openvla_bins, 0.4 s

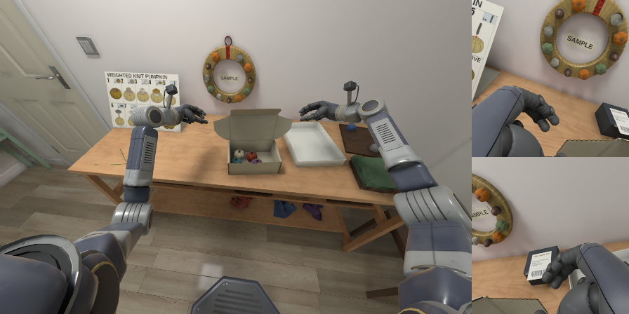R 291 -179 679, -79 24 57, 27 -69 67, 35, tips 15 22 124, 24 72 125, 6 71 125, -10 40 66, -22 39 59. L -138 -165 668, 77 20 61, 35 67 -66, 35, tips 15 -22 124, 24 -71 125, 6 -72 126, -10 -40 66, -21 -39 59. Base. Camera 1399, 0 -70 -72

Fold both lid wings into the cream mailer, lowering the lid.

119 130 139 128 128 129 71 128 135 127 128 125 128 128 125 127 128 128 127 128 128 127 140 129 141 129 129 129 70 128 124 128 128 131 128 129 131 127 128 128 128 128 128 128 128 128 128
